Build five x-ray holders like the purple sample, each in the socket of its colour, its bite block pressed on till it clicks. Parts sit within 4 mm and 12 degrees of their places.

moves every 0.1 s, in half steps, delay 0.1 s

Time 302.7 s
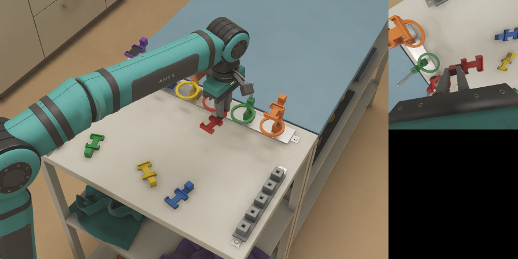C548 R520742484500600499436500423016

R503444628502480499500
R502454614502484499500
R502474588
R501490556501494502500
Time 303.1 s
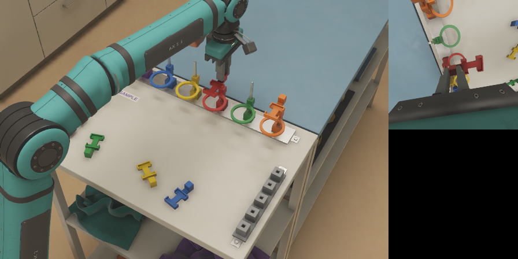C548 R520732507500600500446500416016

R501500527
hold
hold
hold
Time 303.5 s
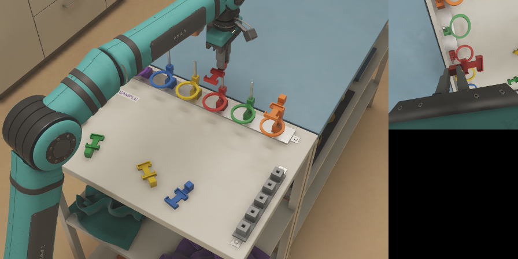C548 R521731515500600500448500415016

hold
hold
hold
R500498496
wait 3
R501514497
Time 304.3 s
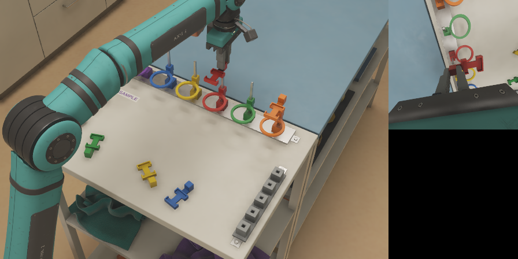C548 R521732514500600500448500415016

R501530497
R501542497
R499544498
R499538498
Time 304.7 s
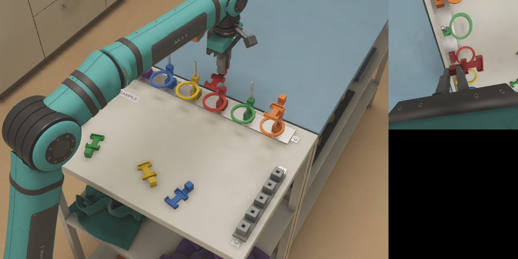C548 R521737514499600500448500415016

R499534498
R499530498
R499530498
R499534498
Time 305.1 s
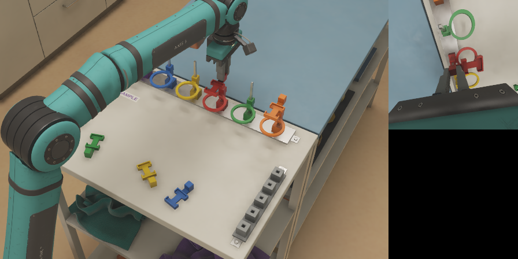C548 R521742514500600501448500415016

R500538500
R500540500498502501500
hold
hold
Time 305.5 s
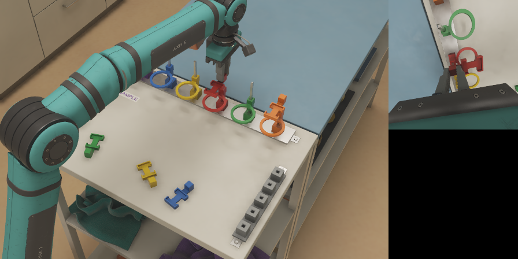C548 R521742514501600501448501415017

hold
R502526499
R502516499
R500506500
R499498498498500501510
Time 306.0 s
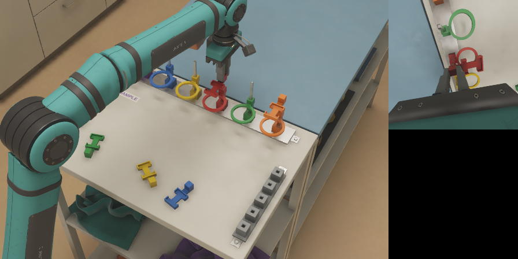C548 R521742514500600501447501415016

R498496496499500498509
hold
hold
hold
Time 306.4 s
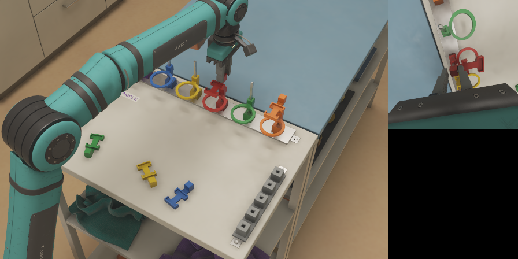C548 R521743515500600500447500415025

hold
hold
R499482498
R498464496
R495448487
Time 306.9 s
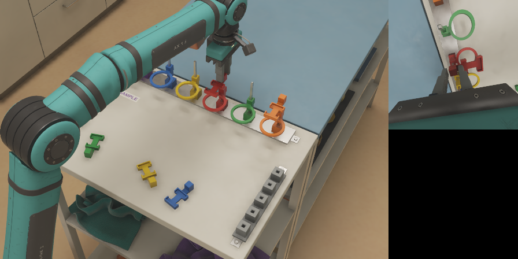C548 R521742514501600500447500415025

R489444472
R479460436500504500500
R468482402500508500500
R460514374501510502500
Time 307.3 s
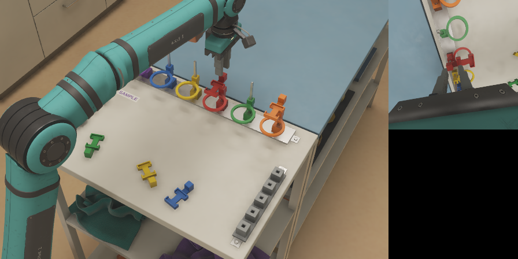C548 R519733508501600500446500416025

R454534364500510500504
R455552361500512500500
R456562363500512500500
R457566364500512500500
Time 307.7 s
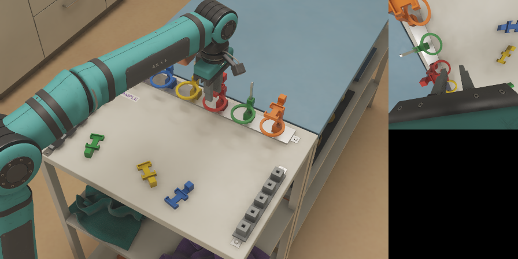C548 R511740485501600501441501419029

R456568367498512501500
R456568367498512501500
R455568370498512501500
R460566379500512500500
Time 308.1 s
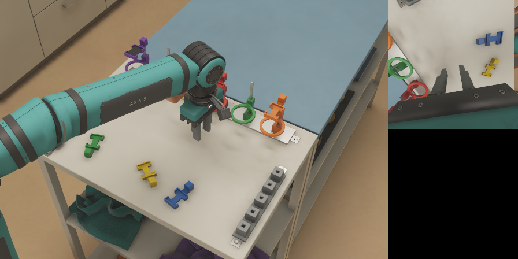C548 R505751465500600500436500423029

R464562395500510500500
R474554423
R483542452
R492524477
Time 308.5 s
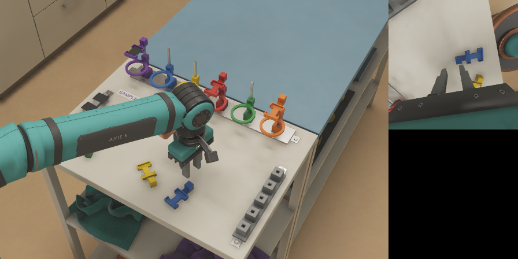C548 R499762445500600501431501427029

hold
hold
R497498499
hold
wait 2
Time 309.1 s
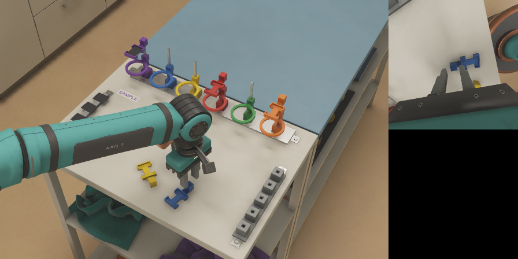C548 R498765443500600500431500427029

hold
R498496501
R498496501500502500500
hold
R497498499
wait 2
R497510499
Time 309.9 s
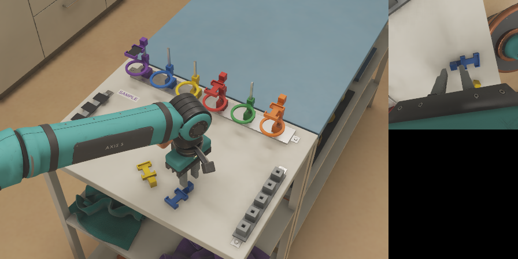C548 R498765443500600500431500428029

R497520499
R496530497
R497528499
R499520498
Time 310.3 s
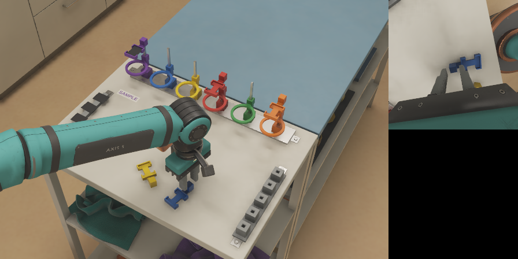C548 R497769443500600500431500428029

hold
hold
R497498499499500498471
hold
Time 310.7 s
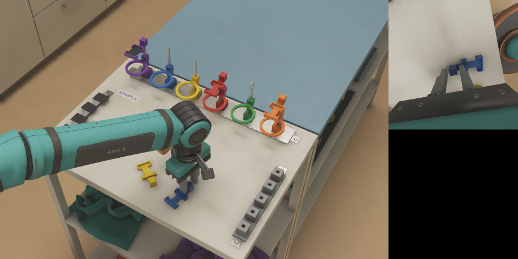C548 R498771443500600500431500428029

hold
hold
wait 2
R498482505
R495464521
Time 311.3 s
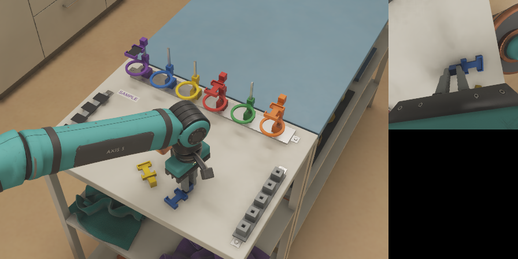C548 R497771443500600500431500428016

R489440556500496500500
R484426593500494500500
R480422627501490502500
R477424644501490502500
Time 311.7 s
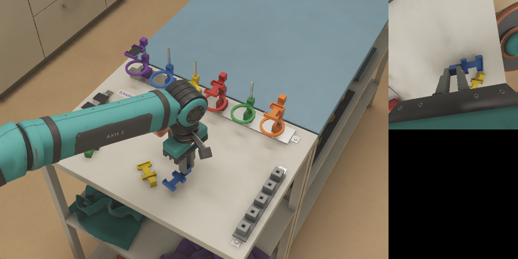C548 R496761453501600499432500427016

R474428650501490502500
R473428653502490499500
R473428653502488499500
R474428655503488501500
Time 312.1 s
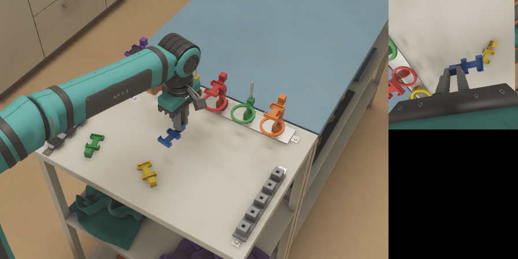C548 R491747483501600500438500422016

R474428655501488502500
R476428654501490502500
R476428654500490500500
R475430652502490499500
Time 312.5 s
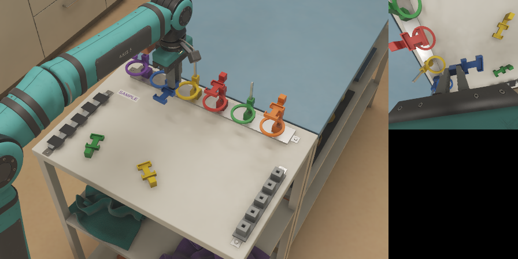C548 R487735510500600499443500418016

R476436645503490501500
R478444632503490501500
R484464602
R488484570
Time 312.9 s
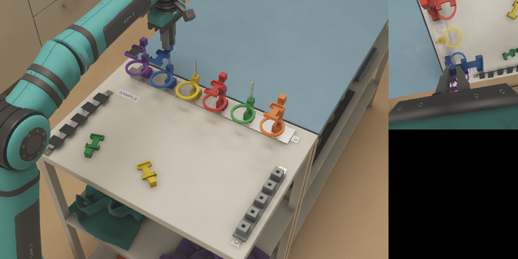C548 R483726531500600500447500415016

R494496535
hold
hold
hold
